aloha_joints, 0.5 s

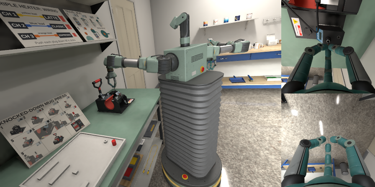R joints 92 129 -88 121 -127 115 137, 104 -587 978, 0 0 -100, 100 -6 0, 14, tips 0 -15 147, 13 8 146, -13 7 146. L joints 101 33 -111 59 -105 99 57, 627 310 988, 1 0 -100, 45 89 1, 1, tips 0 9 146, 7 -4 146, -7 -4 146. Torso joints 379. Base. Camera -535 843 1372, 75 -54 -38, -63 -76 -15
[1.764, 0.581, -1.932, 1.035, -1.833, 1.722, 0.988, 0.01, 0.000, 0.009, 0.146, 0.007, -0.004, 0.146, -0.007, -0.004, 0.146, 1.610, 2.260, -1.536, 2.120, -2.224, 2.008, 2.394, 0.10, 0.000, -0.015, 0.147, 0.013, 0.008, 0.146, -0.013, 0.007, 0.146, 0.379, 0.000, 0.000, 0.000]

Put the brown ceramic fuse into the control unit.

[1.721, 0.590, -1.922, 1.048, -1.839, 1.677, 1.017, 0.00, 0.000, 0.002, 0.142, -0.004, 0.001, 0.140, 0.003, 0.003, 0.140, 1.610, 2.260, -1.536, 2.119, -2.224, 2.008, 2.393, 0.10, 0.000, -0.015, 0.147, 0.013, 0.008, 0.147, -0.013, 0.008, 0.147, 0.379, 0.000, 0.000, 0.000]
